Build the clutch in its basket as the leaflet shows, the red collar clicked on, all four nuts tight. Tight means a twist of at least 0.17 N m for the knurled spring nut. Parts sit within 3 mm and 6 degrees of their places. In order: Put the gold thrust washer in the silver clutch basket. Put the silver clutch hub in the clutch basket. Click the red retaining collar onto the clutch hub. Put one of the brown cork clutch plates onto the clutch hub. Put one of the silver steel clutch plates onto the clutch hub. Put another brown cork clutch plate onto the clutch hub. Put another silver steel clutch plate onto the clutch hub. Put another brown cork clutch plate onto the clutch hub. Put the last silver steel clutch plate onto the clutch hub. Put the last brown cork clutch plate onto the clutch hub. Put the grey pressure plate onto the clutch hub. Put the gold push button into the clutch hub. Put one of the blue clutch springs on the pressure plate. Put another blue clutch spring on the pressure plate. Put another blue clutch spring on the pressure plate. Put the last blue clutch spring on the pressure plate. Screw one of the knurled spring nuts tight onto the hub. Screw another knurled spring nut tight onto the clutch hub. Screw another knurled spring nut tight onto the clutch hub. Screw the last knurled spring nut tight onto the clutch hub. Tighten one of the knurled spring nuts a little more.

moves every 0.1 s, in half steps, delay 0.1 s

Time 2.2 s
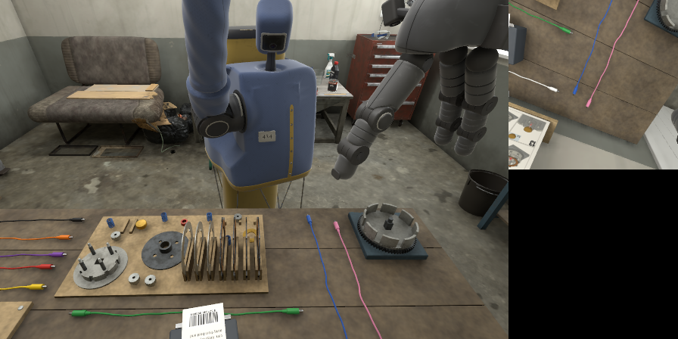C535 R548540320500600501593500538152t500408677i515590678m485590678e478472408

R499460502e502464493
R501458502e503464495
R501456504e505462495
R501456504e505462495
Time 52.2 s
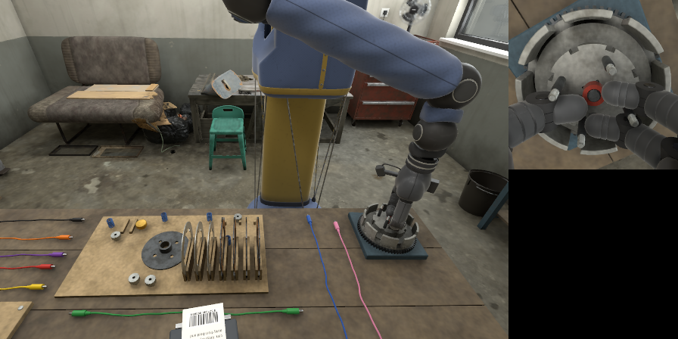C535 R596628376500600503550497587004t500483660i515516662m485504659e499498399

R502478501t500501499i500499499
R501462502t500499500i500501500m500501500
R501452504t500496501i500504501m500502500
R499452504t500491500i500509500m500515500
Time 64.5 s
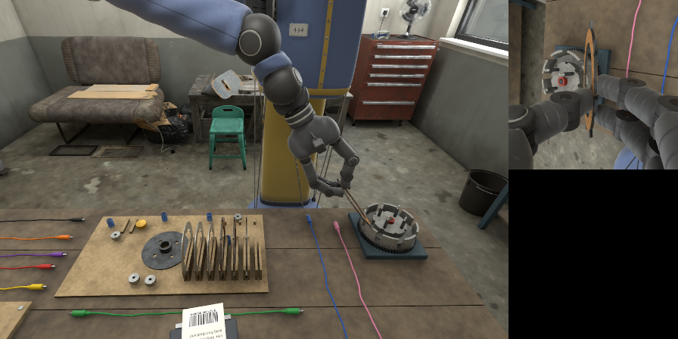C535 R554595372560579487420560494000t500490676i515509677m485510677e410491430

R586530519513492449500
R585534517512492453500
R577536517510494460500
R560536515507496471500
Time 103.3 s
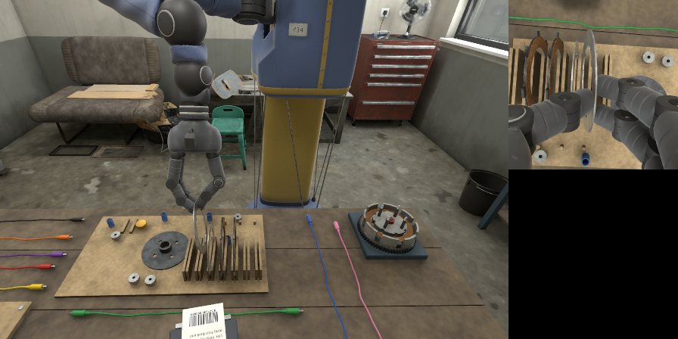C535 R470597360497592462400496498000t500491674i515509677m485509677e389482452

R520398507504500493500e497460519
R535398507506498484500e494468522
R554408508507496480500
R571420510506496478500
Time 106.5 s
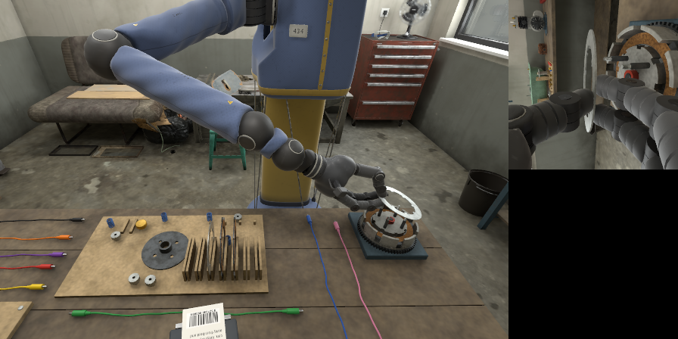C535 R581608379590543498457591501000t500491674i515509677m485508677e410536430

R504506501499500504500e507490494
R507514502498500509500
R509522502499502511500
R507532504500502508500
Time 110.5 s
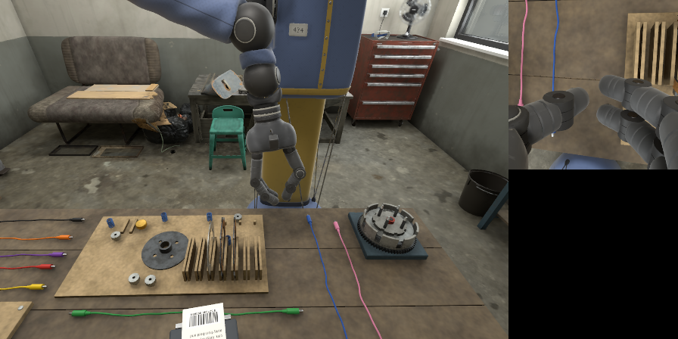C535 R514602371514594470401514498008t500484676i515515678m485515678e406485434

R413486484491508544500
R424494485493506537500
R438502484493504529500
R461512486496504518500
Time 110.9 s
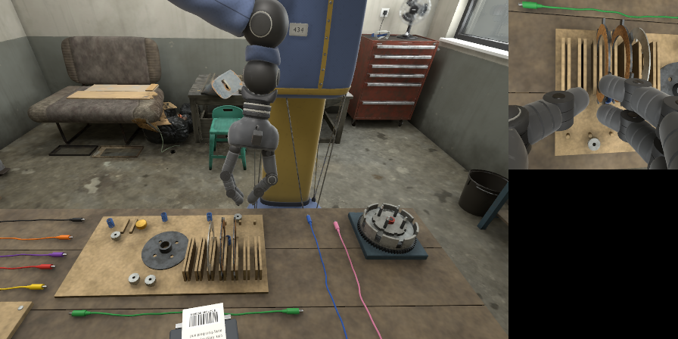C535 R495600366486592463401486502008t500484676i515515678m485515678e414475430

R482518488
hold
R502502501499500502500
hold
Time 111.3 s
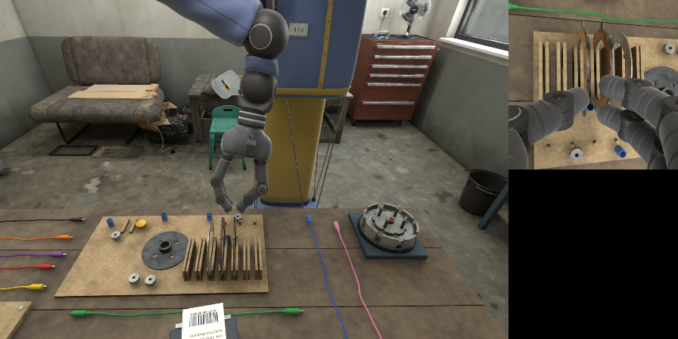C535 R491603364481591462402481504008t500484676i515515678m485515678e416476428

hold
R503512495
R503526489
R503528487502500499500
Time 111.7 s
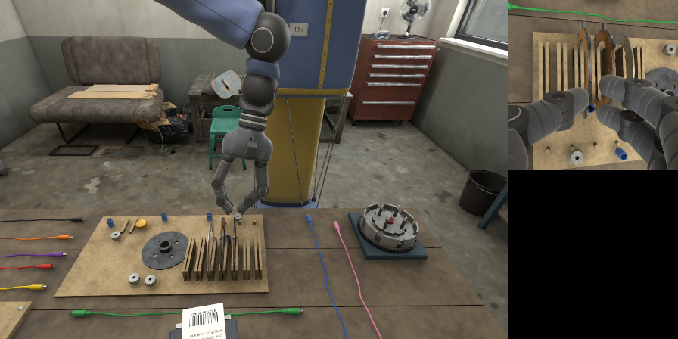C535 R491605363481591462402481504008t500484676i515515678m485515678e417477427

R504522491
R505518495e506514492
R503514495
R501512496
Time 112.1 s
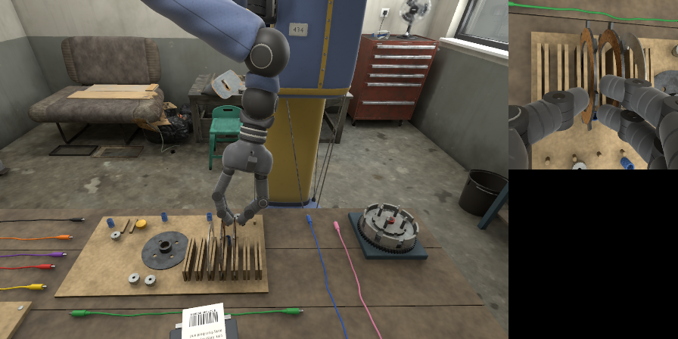C535 R492611361481591463402481504008t500484676i515515678m485515678e419480425

R501512496
R501506498
hold
hold
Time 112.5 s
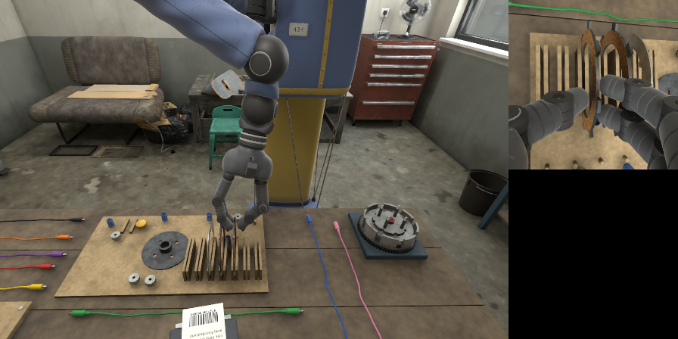C535 R491613360481591463402481504008t500484676i515514678m485515678e419482424

R501496504t500504500i500496500m500496500
R499496502t500505500i500495500m500495500
hold
Rt500502500i500495500m500495500
Rt500505497i500496498m500496498
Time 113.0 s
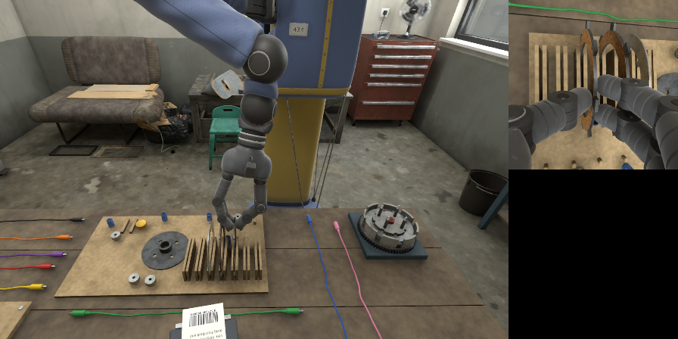C535 R491613360481591463402481504001t500488677i515511678m485511678e419482425

Rt500516492i500489494m500489494
Rt500525486i500482491m500482491
R501496504t500527485i500480490m500480490
R502486508
R503476510t500525486
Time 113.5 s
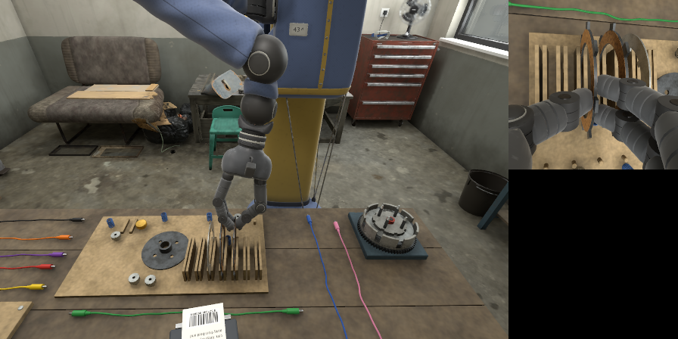C535 R491613360481591463402481504000t500490675i515510677m485510677e419482425

R502470508499500498500
R502466506501498496500
R501458504500498494500
R501450502500498494500
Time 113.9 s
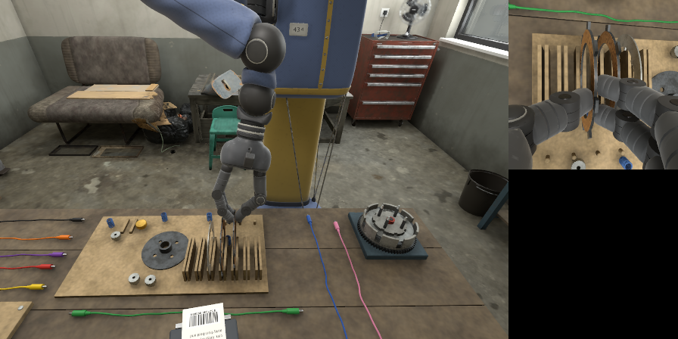C535 R491608361483591463402483503000t500490675i515510677m485510677e416479427

R501442502500496494500e471476531
R507434502500496492500e473472532
R537442509500498492500e497476511
R572456514502498491500
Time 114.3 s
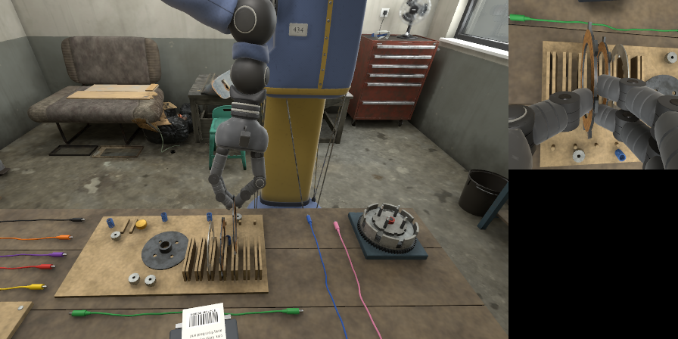C535 R491596361489592463401488500000t500490675i515510677m485510677e410473434

R598476517507496480500
R604492518510494468500
R601502521512492460500e471546508
R599506521512492453500e462558514
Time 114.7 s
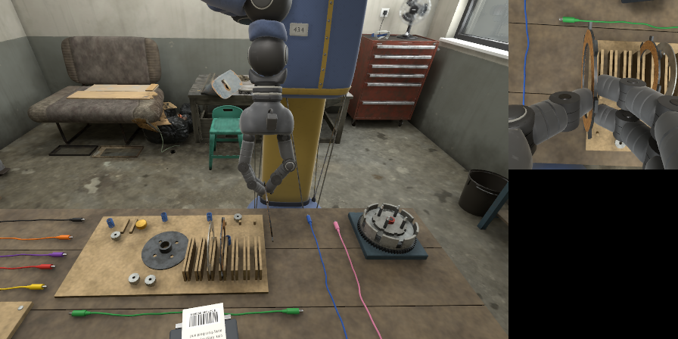C535 R511590365504594467400503498000t500490675i515510677m485510677e413473432

R601508521514492451500e455572516
R605512520515490446500e460588513
R604516518516488444500
R602518516514490444500
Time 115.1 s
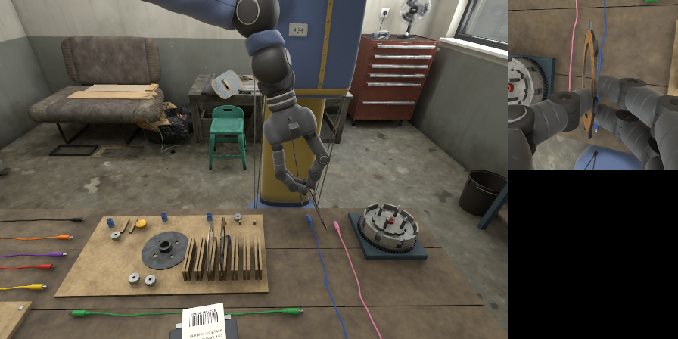C535 R534592370538590479408538494000t500490675i515510677m485509677e407486433

R600522517514490444500
R600524519513490447500e490610501
R600528519514492451500
R600532519512492453500
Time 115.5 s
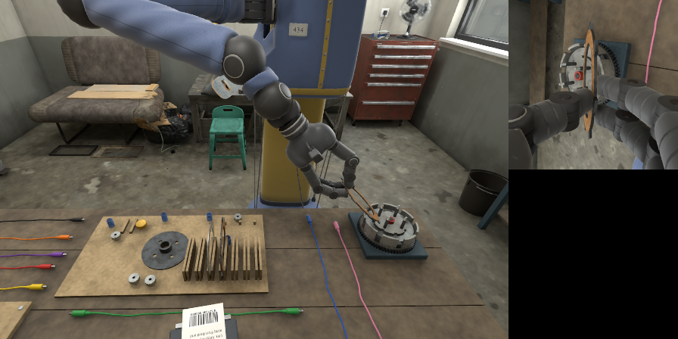C535 R558597374571570493430571495000t500490675i515510677m485509677e404508432

R590534517509494463500
R572536514507498471500
R548534510503498481500
R522532506
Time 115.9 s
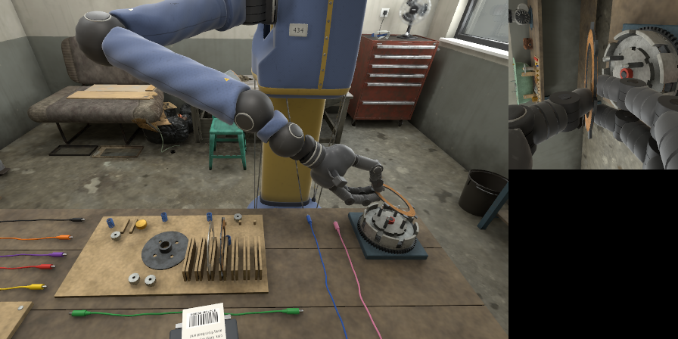C535 R577603377587549501451587499000t500490675i515510677m485509677e410529429

R507518504
R503506503
hold
hold
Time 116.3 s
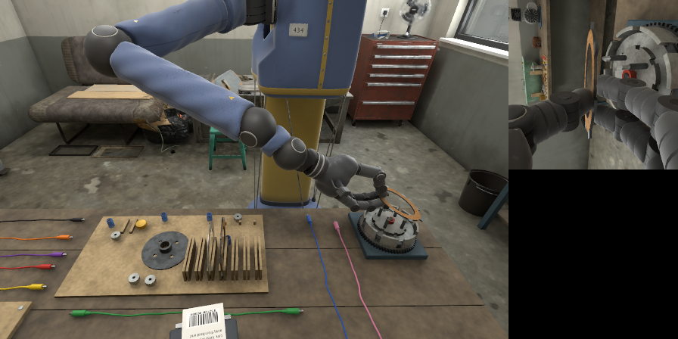C535 R580607378589546502454589499000t500490675i515510677m485509677e411534429

R505512503499502498500e501510502
R507524504e504518501
R507530502499502498500e506522500
R504532501
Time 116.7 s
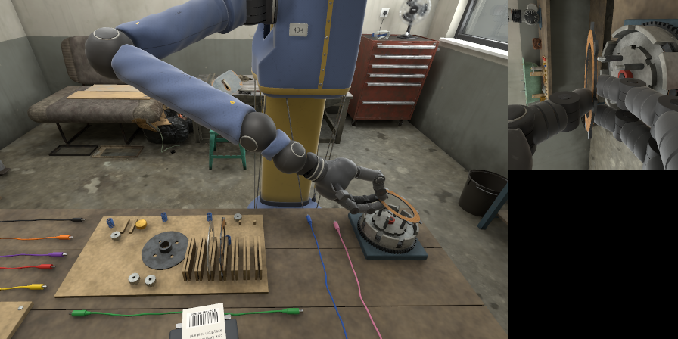C535 R581610378589545501455589499000t500490675i515510677m485509677e412536429

R501530502
R501526502500502500500
R502520501
R503514503
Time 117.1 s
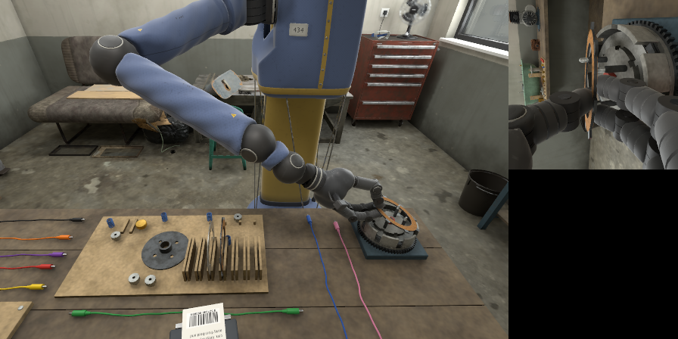C535 R581617378590544500456590499000t500490675i515510677m485509677e413540429

R501512502
R501512502
hold
R502500501
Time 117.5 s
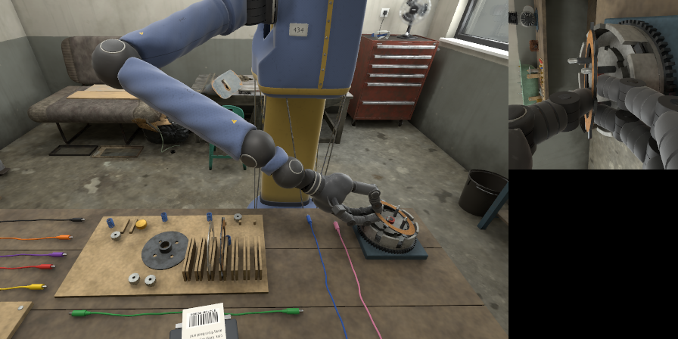C535 R581621378590544500456590500000t500490675i515509677m485509677e414542429

hold
hold
R502496501t500513494i500490496m500490496
R502494501t500499500i500499500m500499500
R497494503t500498500i500501500m500501500
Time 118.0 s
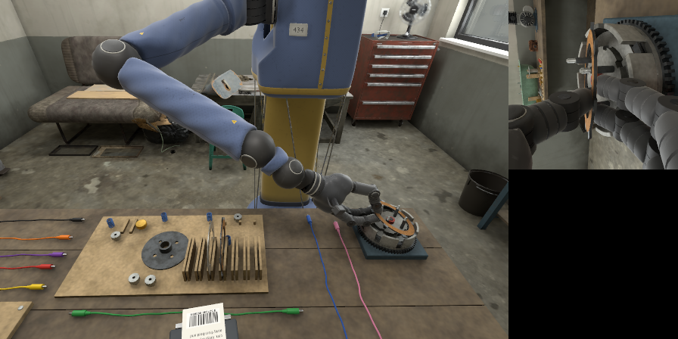C535 R581621378590544500456590500000t500490676i515510677m485510677e414542429

R490498503t500498500i500503500m500503500
R488502501
R488502501
R488502503
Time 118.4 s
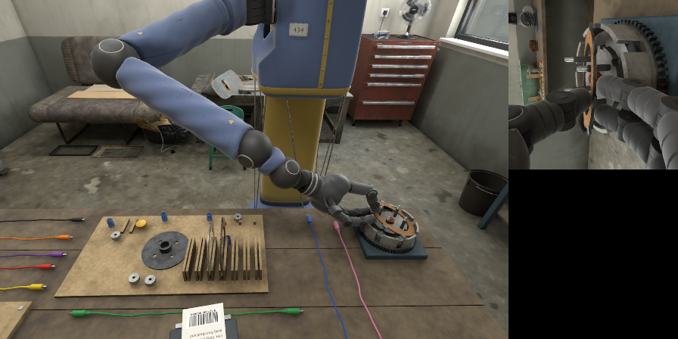C535 R579621378590544500456590500003t500487676i515513678m485512677e412542430

R490502503
R492500502
R492502502
R488508501
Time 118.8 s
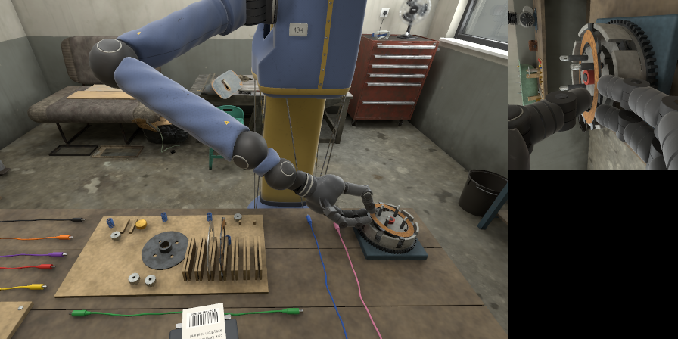C535 R576622378590544500456590500004t500487676i515513678m485513677e411542431

R484512502t500499500
R476496502t500498500i500501500m500501500
R467476501
R448462497498500507500
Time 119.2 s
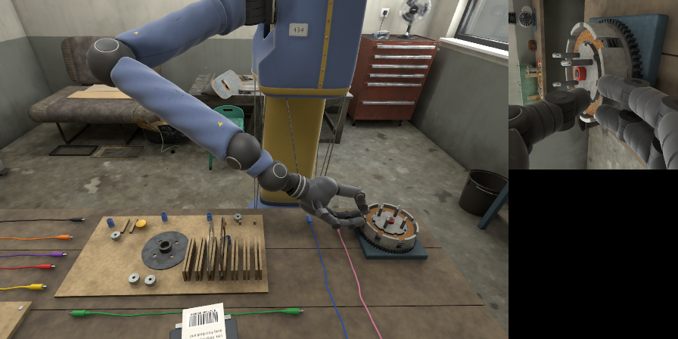C535 R571622378590544500456590500005t500486676i515513678m485513677e408542433

R429462496495500512500t500499501m500501501e455444526
R415462494492502517500e451432532
R411464493491504521500i500501500
R407468492490504525500
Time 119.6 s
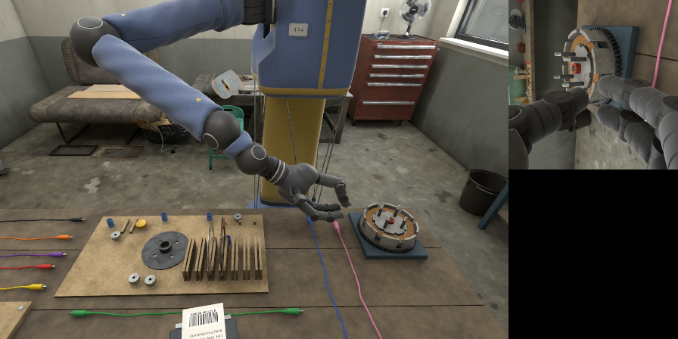C535 R554615376585552496447585496007t500484677i515514678m485514678e398530439

R407470492488502526500
R407470492487502528500
R407472492487504528500
R405474492487504530500e470442535
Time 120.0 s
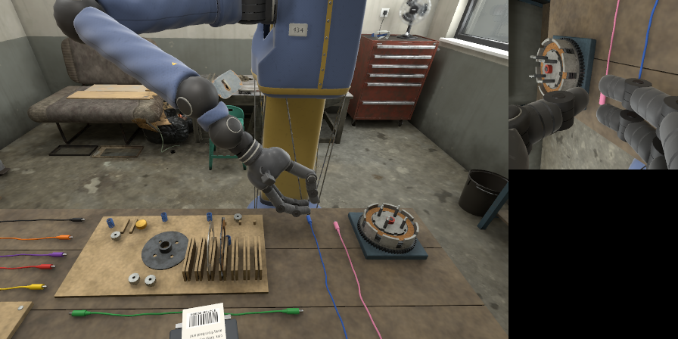C535 R533609374573567488432573490008t500484677i515515678m485514678e389517448

R404476490487504530500e473440532
R408476489487504530500
R406478490487504530500
R404484488487504530500
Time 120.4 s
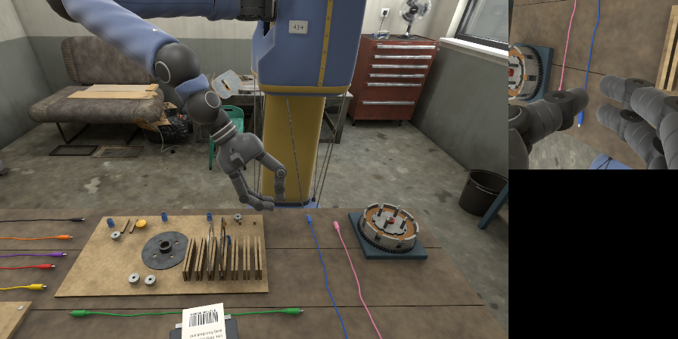C535 R511605371557579478418555486008t500484677i515515678m485514678e382505456

R403482487489506528500
R408486487490504525500e480474534
R410490487490504523500e484482531
R419494484493504519500e483490529
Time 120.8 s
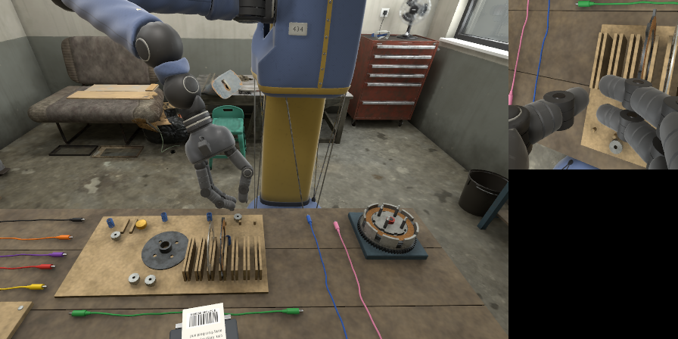C535 R489603367541586469409538485008t500484677i515515678m485514678e377499465

R434500485493502514500
R461512488496500509500
R483516490
R496512493
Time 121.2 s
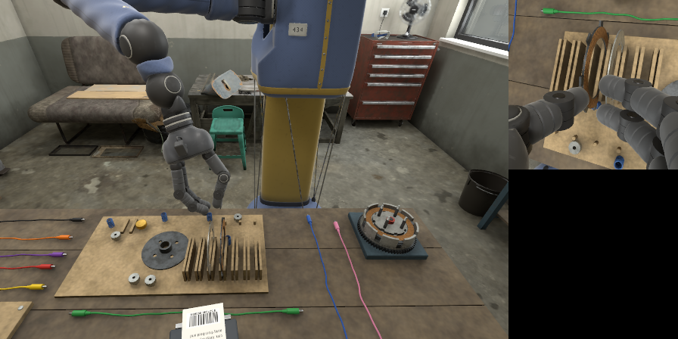C535 R476604364533588465406530484008t500484677i515515678m485514678e374498469

hold
hold
hold
hold
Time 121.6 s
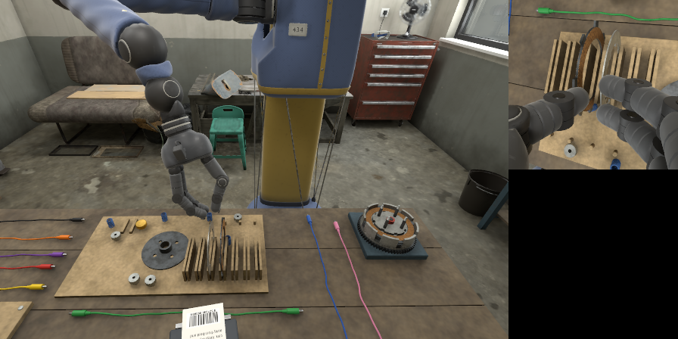C535 R476605363533588465406529485008t500484677i515515678m485514678e375499469

R501510496501500502500
R499524490
R501526489
R502520491
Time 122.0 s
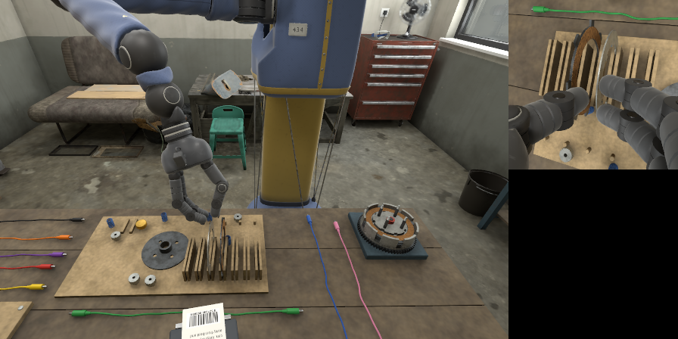C535 R475609361532588465405529485008t500484677i515515678m485514678e376500467

R503516495
R503512495
R501510496
R501512496
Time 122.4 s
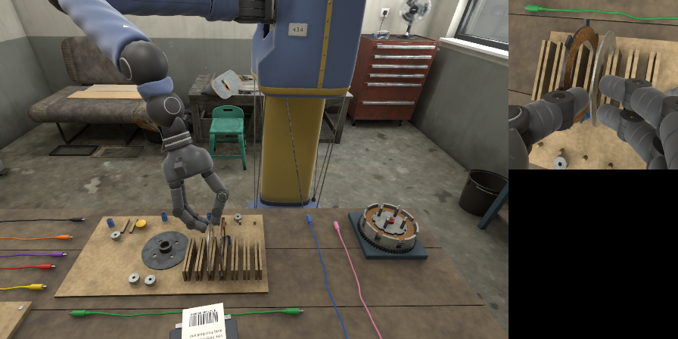C535 R476613360532588465405529484008t500484677i515515678m485514678e377502465

hold
hold
hold
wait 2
R505496503t500506500i500496501m500494500
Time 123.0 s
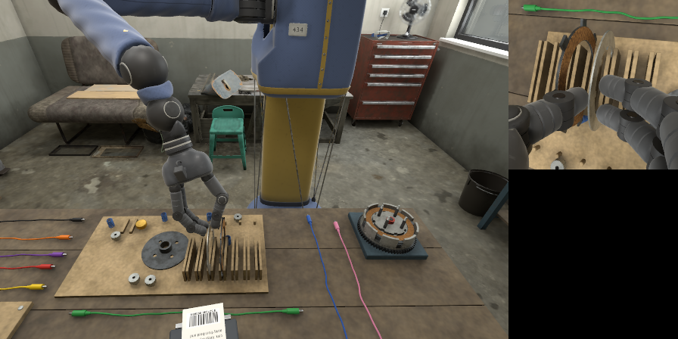C535 R475615359532588465405529485008t500484677i515515678m485514678e377503464

R507496502
Rt500506500i500495500m500494500
Rt500502499m500498499
Rt500511494i500492496m500491495
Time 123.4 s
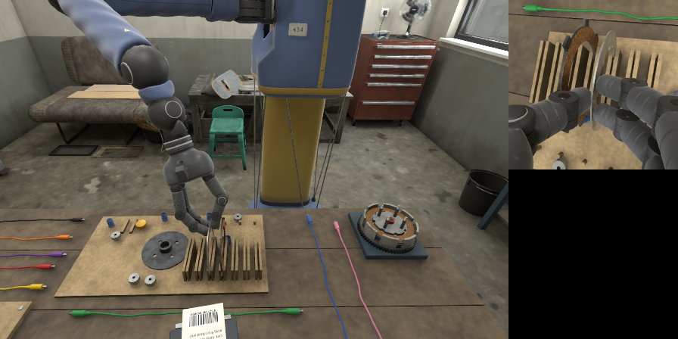C535 R476615359532588465405529485000t500488678i515512679m485511679e377503464

Rt500521488i500484492m500483491
Rt500528483i500478489m500477488
R503494503t500527485i500479490
R503486505i500480490m500478490
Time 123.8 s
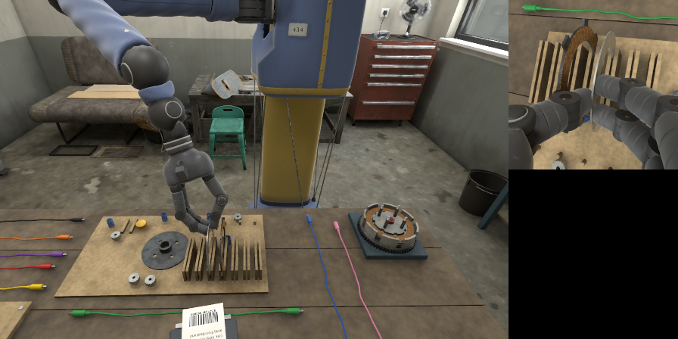C535 R476615359532588465405528485000t500491676i515510677m485509677e377503464

R503476510501502502500
R505470509501506512500e512472484
R508466506500510525500
R513454503500512531500
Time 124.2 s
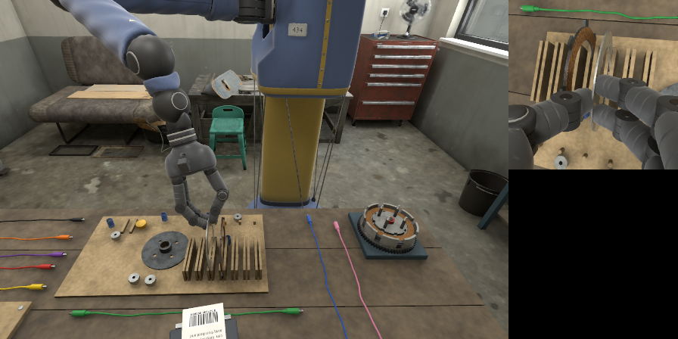C535 R476610360525590464403522488000t500491676i515510677m485509678e378499463

R511448503501512533500
R509438504499514533500
R509428502499514533500
R507416502501508520500e543436468
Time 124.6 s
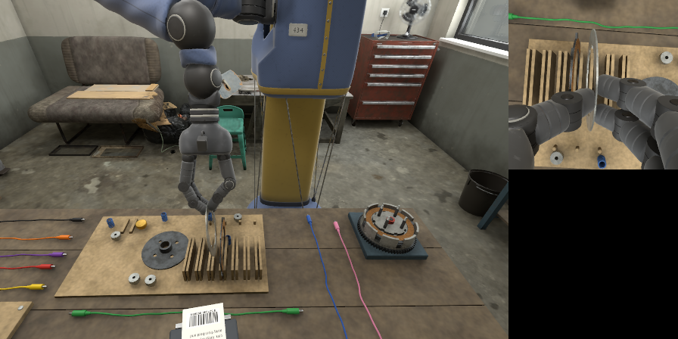C535 R477599361499593462400498497000t500492675i515510678m485510678e389488451

R509404504e518446497
R525406508e515452500
R553418511501500496500t500524486i500479490m500477488e523460492
R582442513505498486500e518478489
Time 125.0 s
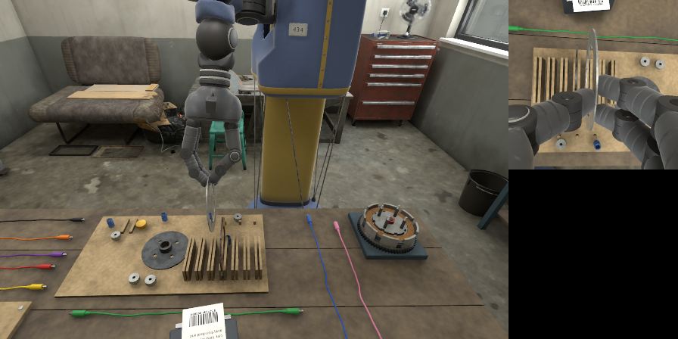C535 R480580361494592462400493499000t500492675i515510678m485510678e395475447

R600472517508496477500e513502486
R606490515509494471500e503518489
R604500518510494466500
R603508520509494464500
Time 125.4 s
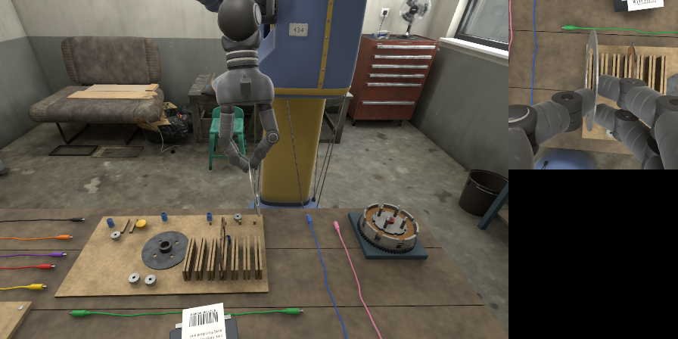C535 R502575365512594468401511497000t500492675i515510678m485509678e400472444

R604512518510494460500
R604516518510494458500
R602522518511492458500e481568499
R602526518511492456500
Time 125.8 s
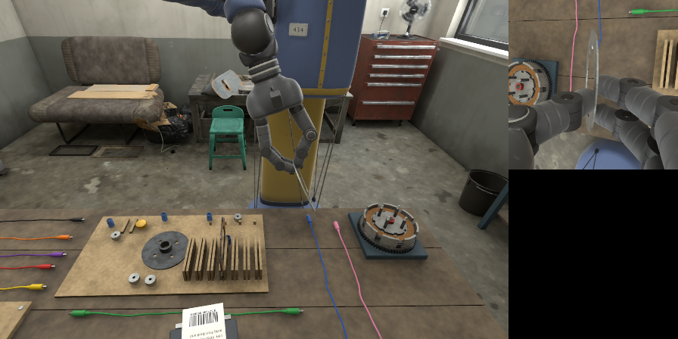C535 R526578369539589477408539495000t500492675i515510678m485509678e399483441

R602528516511494456500
R599532515511494456500
R600536517509494456500e500600492
R598540517510494458500e505598486
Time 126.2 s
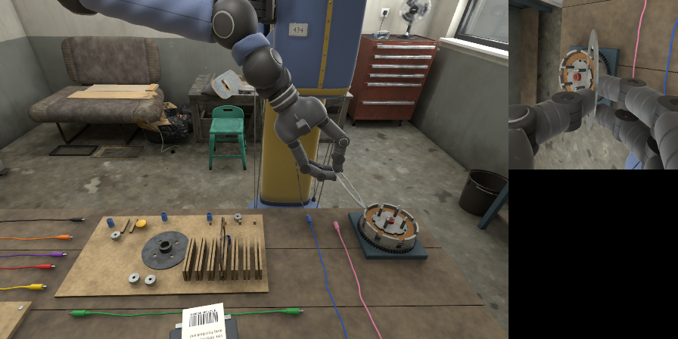C535 R549585373565575487425565496000t500492675i515510678m485509678e398499438

R598544517510494460500e515604486
R595552516509496463500e523606484
R589558516505496465500
R572560514505496472500
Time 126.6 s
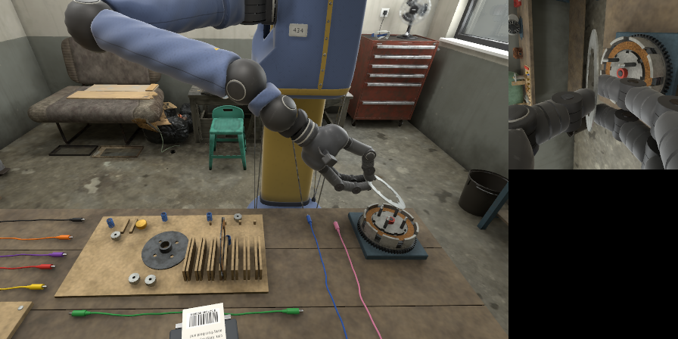C535 R570594377583555495445583499000t500492675i515510678m485509678e403519433

R555560512504498478500
R531550506502500485500t500523487
R513538503
R502520501
